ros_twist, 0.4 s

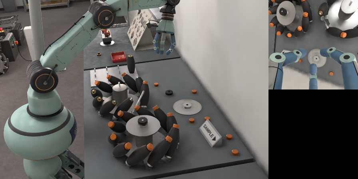R 532 138 320, -22 -34 -91, 26 88 -39, 36, tips 0 -26 146, 23 13 146, -23 13 147. Base. Camera 325 -1177 895, 3 86 -51, 99 -8 -7

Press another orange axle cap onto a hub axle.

twist: {linear: {x: 0.002, y: -0.001, z: -0.079}, angular: {x: 0.00, y: 0.00, z: 0.00}}
gripper: {position: 0.036}
thumb: {thumb_x: 0.000, thumb_y: 0.000, thumb_z: 0.000}
index: {index_x: 0.000, index_y: 0.000, index_z: 0.000}
middle: {middle_x: 0.000, middle_y: 0.000, middle_z: 0.000}
cmd_vel: {linear: {x: 0.000, y: 0.000}, angular: {z: 0.000}}
